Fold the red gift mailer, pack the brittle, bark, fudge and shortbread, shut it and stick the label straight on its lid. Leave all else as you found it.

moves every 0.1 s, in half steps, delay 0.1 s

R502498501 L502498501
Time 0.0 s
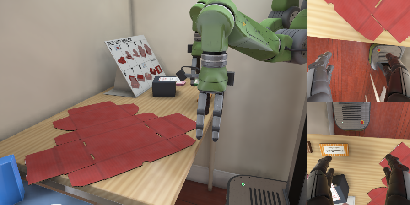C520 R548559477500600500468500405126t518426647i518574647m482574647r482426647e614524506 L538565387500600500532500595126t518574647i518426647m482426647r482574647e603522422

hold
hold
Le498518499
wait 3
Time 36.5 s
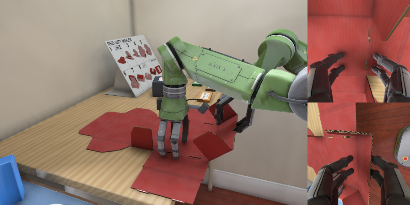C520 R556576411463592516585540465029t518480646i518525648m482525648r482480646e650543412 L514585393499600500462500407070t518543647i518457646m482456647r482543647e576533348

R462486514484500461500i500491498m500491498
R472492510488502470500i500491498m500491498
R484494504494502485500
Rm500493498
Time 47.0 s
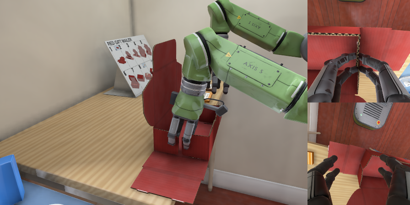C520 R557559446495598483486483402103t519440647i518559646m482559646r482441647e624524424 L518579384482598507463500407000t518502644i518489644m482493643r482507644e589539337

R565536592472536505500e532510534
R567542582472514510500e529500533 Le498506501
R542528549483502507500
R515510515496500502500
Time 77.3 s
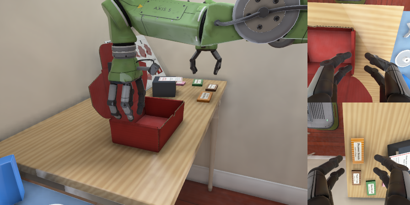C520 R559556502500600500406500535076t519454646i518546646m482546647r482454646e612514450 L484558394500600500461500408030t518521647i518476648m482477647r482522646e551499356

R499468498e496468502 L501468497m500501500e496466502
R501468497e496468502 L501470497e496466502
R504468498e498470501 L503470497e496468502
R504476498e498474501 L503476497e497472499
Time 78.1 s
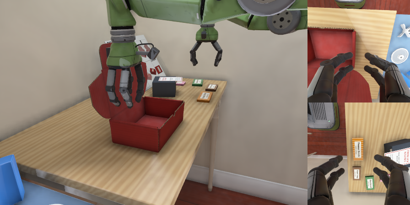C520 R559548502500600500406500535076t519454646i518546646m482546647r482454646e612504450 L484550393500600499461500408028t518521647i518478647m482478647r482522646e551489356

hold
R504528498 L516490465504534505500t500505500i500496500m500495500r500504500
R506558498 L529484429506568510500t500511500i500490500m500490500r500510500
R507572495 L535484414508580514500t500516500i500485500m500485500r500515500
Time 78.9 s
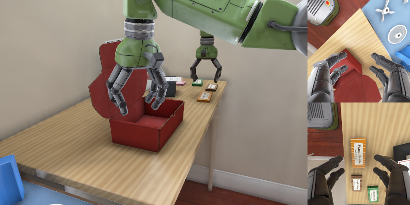C520 R560568502501600499406501535076t519454646i518546646m482546647r482454646e614512449 L492545371490599512408496462059t518538647i518463647m482463647r482537646e566504340

R504570498 L530484416505582513500
R504556498 L532484415505582513500
R502538499 L530482422506578510500
R503528497 L519488451505550507500
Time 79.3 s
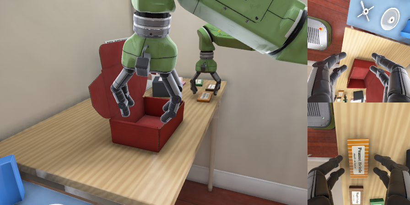C520 R560582502501600499406501535076t519454646i518546646m482546647r482454646e614514448 L499541354491597523403486521060t518538647i518462647m482462647r482538646e574510329

R501524497 L507496480501518502500
R500514500
hold
hold
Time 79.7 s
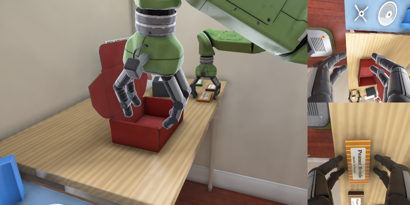C520 R560586502500600500406500535076t519454646i518546646m482545647r482454646e614516448 L500540350493597525408484535060t518538647i518462647m482462647r482538646e575510326

hold
hold
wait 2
R504498498 L501498497
hold
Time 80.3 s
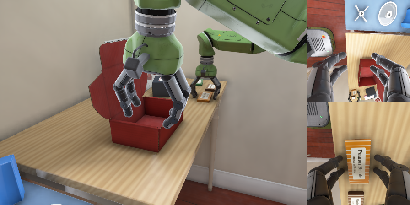C520 R560586502500600500406500535076t519454646i518546646m482546647r482454646e615516448 L500540350493597525408484535060t518538647i518462647m482462647r482538646e575510326

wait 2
Rt500506500i500494500m500495500r500506500
Rt500511500i500489500m500489500r500512500
R501500497t500512500i500488500m500488500r500512500
Rt500511500i500489500m500488500r500512500
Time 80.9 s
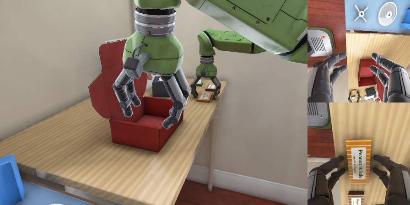C520 R560586502500600500406500535067t519459647i518541646m482543647r482458646e615516448 L500540350493597525408484535060t518538647i518462647m482462647r482538646e575510326

Rt500503500i500495500m500495500r500505500
Rt500508499i500486498m500487498r500513498
R502500499t500515496i500476494m500477494r500522494
Rt500519495i500472492m500473492r500527492
hold
Rm500475493
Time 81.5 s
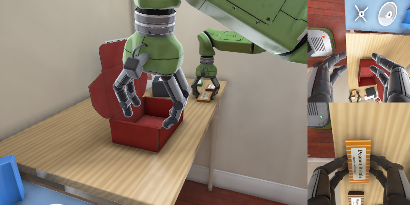C520 R560586502500600500406500535050t519467646i518533646m482534646r482467646e615516448 L500540350493597525408484535060t518538647i518462647m482462647r482538646e575510326

R502490499
R502474499
R502448499
R502422499
R501404497
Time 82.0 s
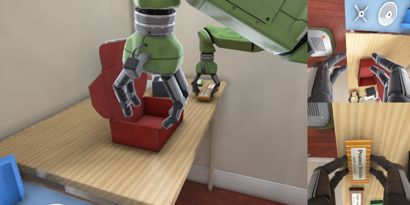C520 R560581502500600500406500535050t519467646i518533646m482534646r482467646e615515448 L500540350493597525408484535060t518538647i518462647m482462647r482538646e575510326

R501400497
R500416474500488500500
R497446432499466498500
R496472398499452498500e514524446 Le498498501
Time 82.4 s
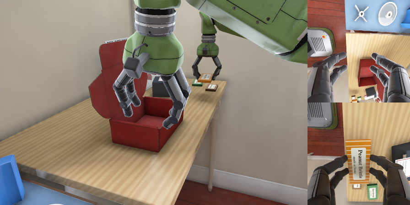C520 R560563502499600501406499534050t519467646i518533646m482534646r482467646e616510446 L500540350493597525408484535060t518538647i518462647m482462647r482538646e575510326

R496488382499444498500
R497496380497442499500
R497496380497442499500
R497500378497442499500
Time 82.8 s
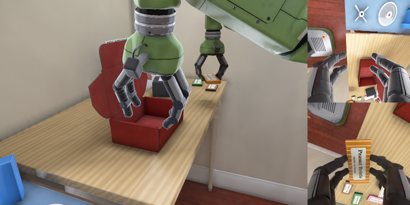C520 R559558477500600501400500493050t519467646i518533646m482534646r482467646e621514433 L500540350493597525408484535060t518538647i518462647m482462647r482538646e575510326

R495500379497440499500
R497500380499440498500
R497498380500442500500
R497498378498442501500
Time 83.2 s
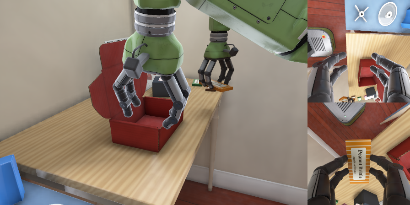C520 R558558451500600501413500451050t519467646i518533646m482534646r482467646e627515422 L500540350493597525408484535060t518538647i518462647m482462647r482538646e575510326

R497498378497440499500
R497498380497442499500
R497500380497442499500
R498500408498454501500
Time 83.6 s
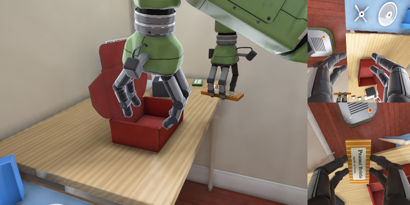C520 R557558428500600501437501422050t519467646i518533646m482534646r482467646e631515415 L500540350493597525408484535060t518538647i518462647m482462647r482538646e575510326

R502500454498476501500
hold
hold
hold
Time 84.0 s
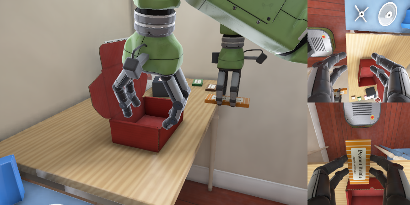C520 R556558413500600501460501408050t519467646i518533646m482534646r482467646e631515412 L500540350493597525408484535060t518538647i518462647m482462647r482538646e575510326

hold
hold
B505500500
B514499500
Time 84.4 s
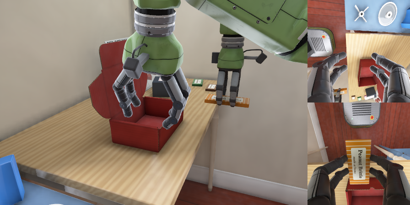C520 R556558413500600500460500408050t519467646i518533646m482534646r482467646e631515413 L500540350493597525408484535060t518538647i518462647m482462647r482538646e575510326

B525498500
B534497500
B542497499
R495502504 B548497499
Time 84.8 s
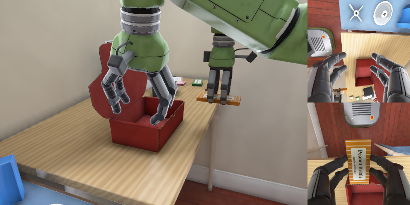C520 R549557417499600500460500408050t519467646i518533646m482534646r482467646e622515417 L492540354492597525408484535060t518538647i518462647m482462647r482538646e566510330

B551497499
B552496500
B551496500
B549497499
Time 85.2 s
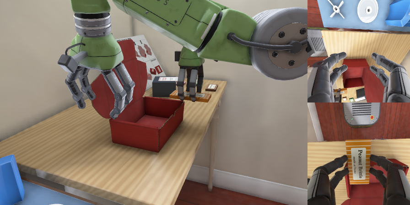C520 R528558427500600500459500409050t519467646i518533646m482534646r482467646e603515427 L471541364493597525408484535060t518538647i518462647m482462647r482538646e547510340

B544497499
B537497500
B529498500
B519499500
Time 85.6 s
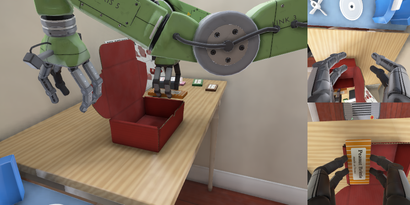C520 R511558436500600500459500409050t519467646i518533646m482534646r482467646e586515435 L454541374493597525408484535060t518538647i518462647m482462647r482538646e530510349

B509500500
hold
hold
hold
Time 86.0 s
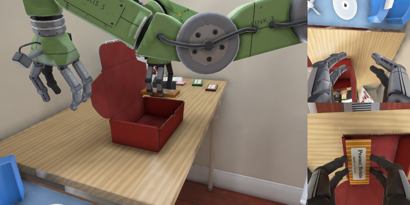C520 R507558438500600500459500409050t519467646i518533646m482534646r482467646e582515438 L450541376493597525408484535060t518538647i518462647m482462647r482538646e526510351

hold
hold
R478506473
R458512442
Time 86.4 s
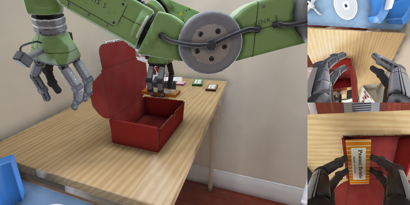C520 R507558438500600500459500409050t519467646i518533646m482534646r482467646e581515438 L450540375493597525408484535060t518538647i518462647m482462647r482538646e525510351

R452522433
R461534443
R477554466
R493570490
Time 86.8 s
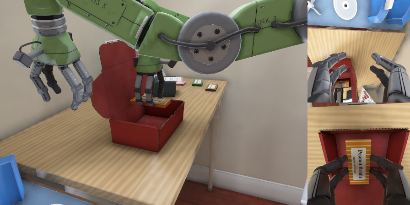C520 R497563426501600501459501409050t519467646i518533646m482534646r482467646e572517434 L450540375493597525408484535060t518538647i518462647m482462647r482538646e525510351

R503578501
R503574503
R503562501
R504546498
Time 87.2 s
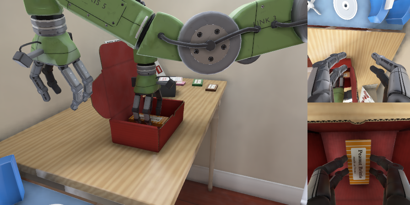C520 R496579425501600500459501409050t519467646i518533646m482534646r482467646e572524434 L450540375493597525408484535060t518538647i518462647m482462647r482538646e525510351

R504524498
R503506501
hold
L503498501
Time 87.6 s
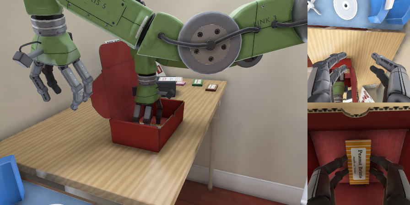C520 R496585424500600500459500409050t519467646i518533646m482533646r482467646e572526434 L450540375493597525408484535060t518538647i518462647m482462647r482538646e525510351

Rt500513497i500480495m500481496r500520495 L511502500499500498500
Rt500505499i500493499m500494499r500507499 L549524499496502491500
R503500501t500499500i500501500m500501500r500499500 L589546499493506483500
Rt500499500i500501500m500501500r500499500e498502501 L609556510492508482500e578498500
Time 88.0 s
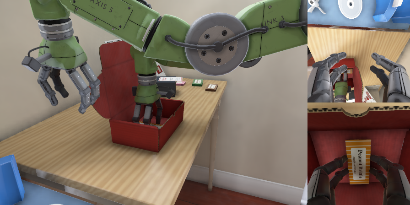C520 R496585424500600500459500409051t519467646i518534646m482534646r482467646e573526434 L457544375497597523407489536060t518538647i518462647m482462647r482538646e528511351

R503490501t500498500i500502500m500501500r500498500 L604556530493506483500
R503454501t500498500i500502500m500502500r500498500 L587554561495504489500
R503416501t500494500i500505500m500505500r500494500 L569552586
R503398501500498500500t500490500i500509500m500510500r500490500 L550554581
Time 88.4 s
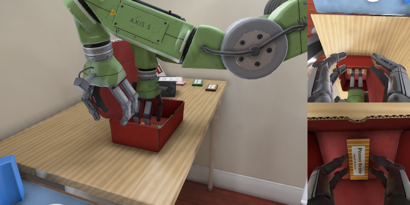C520 R496579424499600500459500409056t519464646i518536646m482536646r482464646e572525434 L477556384507598519408499540060t518538647i518462647m482462647r482538646e544513351

R506400508 L534558559
R519422540 L516546532
R535450578m500502500 L505532511
R546474604499498498500 L503522501
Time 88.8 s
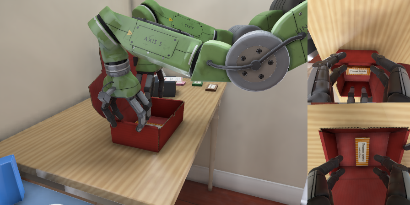C520 R499560430499600500460499408074t519455646i518544646m482545646r482455646e573519435 L483567395508598519408500540060t518538647i518462647m482462647r482538646e548519353

R552490617 L504524498
R547498621501498497500 L504524498
R541500624 L503522497
R531502626504498498500 L503506497497500499500r500499501
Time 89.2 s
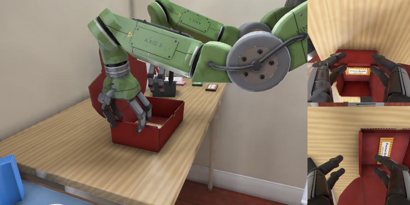C520 R509558455499600499462499408074t519455646i518545646m482545646r482455646e581517441 L483567395508598520408499540060t518538647i518462647m482461645r482539646e547519353

R526504628 L501486493m500502502
R522500628502498499500 L488456471
R524498629 L472430440
R524500629 L459432418m500499500
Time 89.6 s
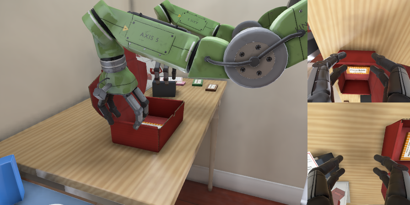C520 R514559482500600499463499407074t519455646i518545646m482545646r482455646e581516447 L481561391509598519408500540060t518538647i518462647m482463647r482538647e547517353

R524500629 L444444413502498504500
R520500630 L423448435502496510500
R518502629 L407448465504496514500
R520502629503498501500 L398446489505494517500
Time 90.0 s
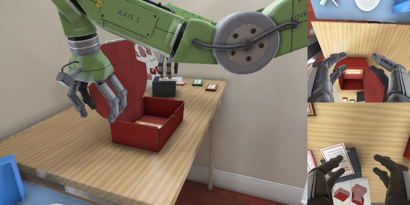C520 R519559509500600499463499407074t519455646i518545646m482545646r482455646e576513459 L467549376504598521408495538060t518538647i518462647m482462647r482538647e539511351

R522502630 L402448500506492519500
R522500630 L442466503504496516500
R524498629 L483484501
R524498629
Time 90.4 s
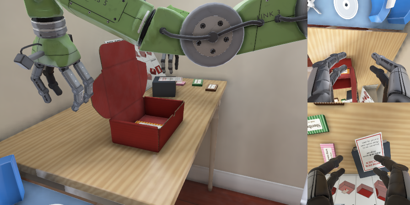C520 R522560537500600498464499407074t519455646i518545646m482545646r482455646e570508475 L450541376493597525408485535060t518538647i518462647m482462647r482538647e526507351

R523504625504500500500 L502498499
R518524610
R512542586e485448572
R508532551
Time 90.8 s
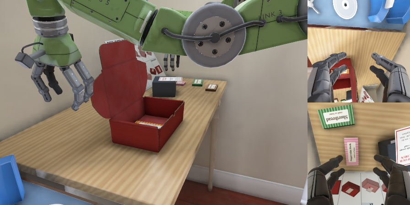C520 R526565562500600498464499407074t519455646i518545646m482545646r482455646e566498495 L450541376492597525408484535060t518538647i518462647m482462647r482538647e527508351

R505510517
hold
R503496497503498501500
hold
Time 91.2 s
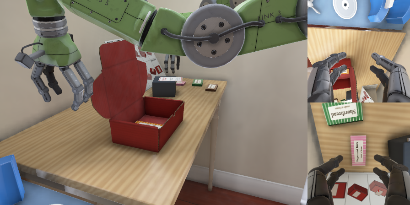C520 R527567567500600500464500407074t519455646i518545646m482545646r482455646e565494500 L450541376492597525408484535060t518538647i518462647m482462647r482538647e527508351

R501498497500500500500
hold
R503502497
R510520493
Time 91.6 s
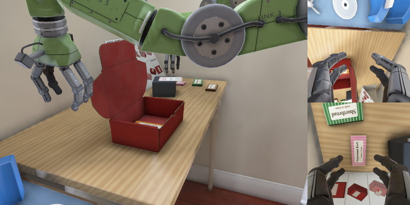C520 R527568567500600500465500406074t519455646i518545646m482545646r482455646e565493500 L450541376492597524408484535060t518538647i518462647m482462647r482538647e527508351

R518542492
R515558494
R507560495
R501546497
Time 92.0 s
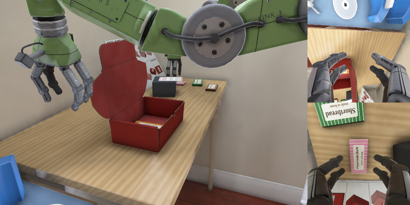C520 R529578566500600499465500406074t519455646i518545646m482545646r482455646e566497500 L450541376492597525408484535060t518538647i518462647m482462647r482538647e527508351

R499530498
R499522498
R500518496
R502510495
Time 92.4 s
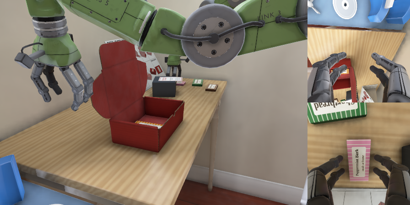C520 R529585566500600500465500406074t519455646i518545646m482545646r482455646e565496502 L450541376492597524408484535060t518538647i518462647m482462647r482538647e527508351

hold
hold
hold
R503500497t500506500i500494500m500494500r500506500
Rt500512500i500488500m500488500r500512500
